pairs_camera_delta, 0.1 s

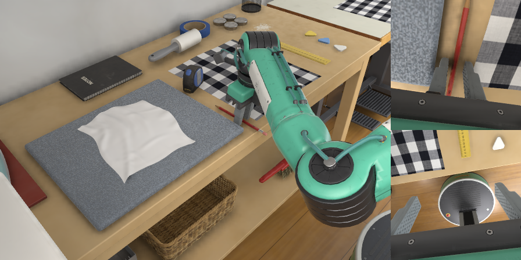R 380 -410 961, 4 77 64, 73 -46 51, 110. L 120 -33 938, -8 69 72, 72 -47 52, 22. Camera 590, -4 -77 -64

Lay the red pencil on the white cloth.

R: position x=+0 y=+0 z=+0 rotation rx=+0.0 ry=+0.0 rz=+0.1 | L: position x=+0 y=+0 z=+0 rotation rx=+0.0 ry=+0.0 rz=-0.1 grip=-20
